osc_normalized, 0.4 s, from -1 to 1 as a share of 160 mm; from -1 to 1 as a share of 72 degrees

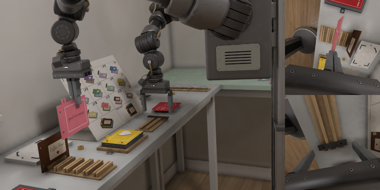R 383 -285 51, 0 1 -100, 97 -23 0, 110. L 522 204 223, -4 1 -100, 98 -22 -4, 1. Base. Camera 42 1255 499, 24 -94 -24, -97 -23 -8

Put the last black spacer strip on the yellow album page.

[-0.002, 0.000, -0.021, 0.000, 0.000, 0.000, -1.00, 0.000, 0.000, 0.000, 0.000, 0.000, 0.000, 1.00, 0.000, 0.000, 0.000]
